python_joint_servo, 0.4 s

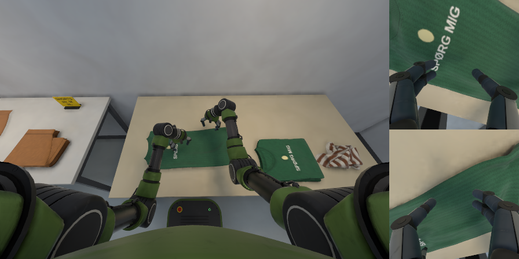R joints -5 23 77 37 -85 113, 626 -106 891, 0 0 -100, -28 -96 0, 68, tips 0 -43 146, 12 42 147, -12 42 146. L joints -11 0 108 33 -85 126, 479 86 891, 0 0 -100, 37 -93 0, 68, tips 0 43 146, 12 -42 147, -12 -42 146. Torso joints 679. Base. Head 0 57. Camera 104 0 1671, 54 0 -84, 0 -100 0
right.servo_j([-0.090, 0.404, 1.347, 0.643, -1.475, 1.978])
right.gripper.move(0.068)
right.move_thumb(0.000, -0.043, 0.146)
right.move_index(0.012, 0.042, 0.147)
right.move_middle(-0.012, 0.042, 0.146)
left.servo_j([-0.184, 0.004, 1.880, 0.577, -1.481, 2.198])
left.gripper.move(0.068)
left.move_thumb(0.000, 0.043, 0.146)
left.move_index(0.012, -0.042, 0.147)
left.move_middle(-0.012, -0.042, 0.146)
torso.move(0.679)
base.move(0.000, 0.000, 0.000)
head.move(0.001, 1.002)

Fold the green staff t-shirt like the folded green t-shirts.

right.servo_j([-0.185, 0.435, 1.268, 0.665, -1.495, 1.874])
right.gripper.move(0.069)
right.move_thumb(0.000, -0.044, 0.146)
left.servo_j([-0.360, -0.037, 1.888, 0.591, -1.464, 2.162])
left.gripper.move(0.069)
left.move_index(0.012, -0.043, 0.147)
head.move(-0.001, 1.003)
